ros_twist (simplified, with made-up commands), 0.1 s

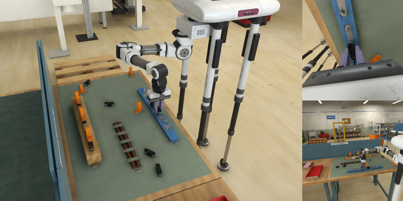R 533 326 909, 0 0 -100, 100 -1 0, 17. Base. Camera 990 1348 1738, -31 -76 -57, -93 37 1

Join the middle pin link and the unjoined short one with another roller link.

twist: {linear: {x: 0.000, y: -0.002, z: -0.031}, angular: {x: 0.00, y: 0.00, z: 0.00}}
gripper: {position: 0.000}
cmd_vel: {linear: {x: 0.000, y: 0.000}, angular: {z: 0.00}}
